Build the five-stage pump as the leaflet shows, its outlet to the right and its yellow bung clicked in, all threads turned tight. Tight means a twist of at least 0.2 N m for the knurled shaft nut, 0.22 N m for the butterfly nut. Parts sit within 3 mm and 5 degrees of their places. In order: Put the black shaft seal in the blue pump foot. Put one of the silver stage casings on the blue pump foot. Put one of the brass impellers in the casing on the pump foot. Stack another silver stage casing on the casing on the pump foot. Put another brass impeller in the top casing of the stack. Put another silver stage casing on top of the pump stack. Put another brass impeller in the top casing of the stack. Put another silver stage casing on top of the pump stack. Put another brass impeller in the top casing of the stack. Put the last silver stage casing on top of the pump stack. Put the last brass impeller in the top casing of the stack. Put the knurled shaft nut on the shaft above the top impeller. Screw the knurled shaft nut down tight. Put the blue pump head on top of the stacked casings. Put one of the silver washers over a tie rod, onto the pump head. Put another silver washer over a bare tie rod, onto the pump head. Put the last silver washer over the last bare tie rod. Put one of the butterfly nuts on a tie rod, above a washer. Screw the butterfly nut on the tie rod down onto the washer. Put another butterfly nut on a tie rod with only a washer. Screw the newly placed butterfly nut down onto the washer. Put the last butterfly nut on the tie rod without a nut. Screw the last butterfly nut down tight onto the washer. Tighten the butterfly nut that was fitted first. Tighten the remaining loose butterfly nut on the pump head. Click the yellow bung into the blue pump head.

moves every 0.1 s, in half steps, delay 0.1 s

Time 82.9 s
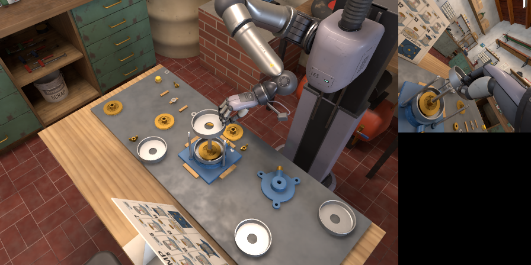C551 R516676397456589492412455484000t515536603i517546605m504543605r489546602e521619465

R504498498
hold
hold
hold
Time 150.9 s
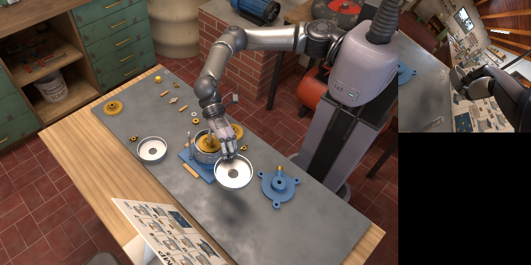C551 R516677371515589458531455416000t516535603i518545605m507543604r491546601e527657475

R440448620498468500500
R440450620498468500500
R440452620500468500500
R440460618500468498500e500492494
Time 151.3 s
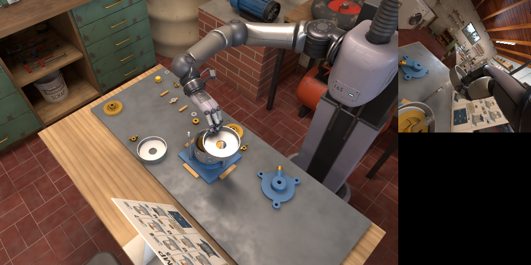C551 R507670390522589461545455423000t516535603i518545605m507543604r491546601e528655480

R448488604500472498500
R458522584500476498500
R474550556500484500500
R488560532500490500500
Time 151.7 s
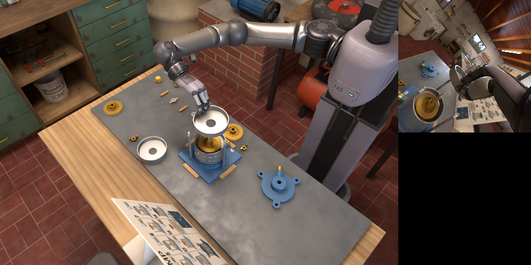C551 R499668406528589464556454431000t516535603i518545605m507543604r491546601e528654480

R498548514t497529483m498489493
hold
Rt497529483m499490494r500496498
Rm501494497
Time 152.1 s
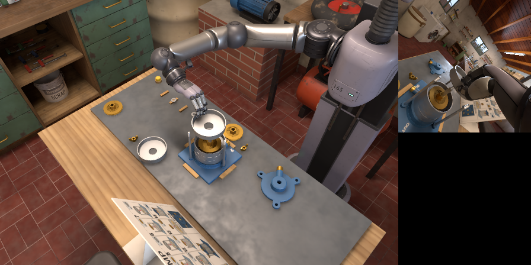C551 R497676408529589465558455432000t515535603i517546605m502542604r490546601e528656480

hold
R502496500
hold
hold
Rt497528484m501493496
